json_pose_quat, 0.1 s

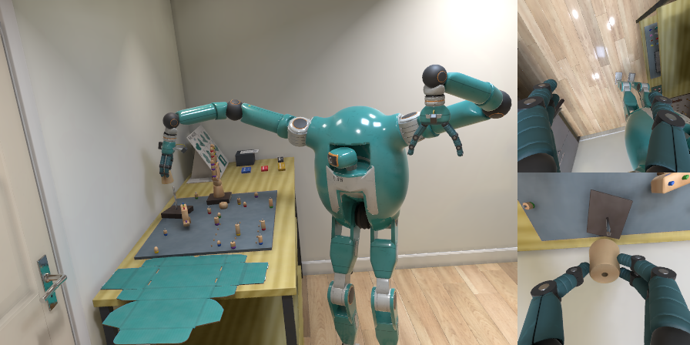R 287 -791 1061, 7 -24 -97, 94 34 -2, 37, tips 0 -28 145, 12 26 146, -12 27 147. L 368 349 1177, 0 0 -100, 0 -100 0, 126, tips 0 75 145, 12 -74 147, -12 -74 147. Base. Camera 1920 511 1560, -86 -44 -26, -43 90 -11
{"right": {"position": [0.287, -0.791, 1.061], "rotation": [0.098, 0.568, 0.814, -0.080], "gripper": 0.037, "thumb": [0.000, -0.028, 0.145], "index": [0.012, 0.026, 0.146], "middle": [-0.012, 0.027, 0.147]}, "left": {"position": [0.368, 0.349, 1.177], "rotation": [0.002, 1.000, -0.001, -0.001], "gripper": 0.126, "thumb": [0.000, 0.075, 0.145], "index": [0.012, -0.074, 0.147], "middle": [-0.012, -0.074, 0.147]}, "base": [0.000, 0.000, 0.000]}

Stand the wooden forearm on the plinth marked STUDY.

{"right": {"position": [0.288, -0.777, 1.059], "gripper": 0.022, "thumb": [0.000, -0.017, 0.142], "index": [0.012, 0.019, 0.144], "middle": [-0.012, 0.019, 0.145]}, "left": {"position": [0.368, 0.348, 1.177]}}
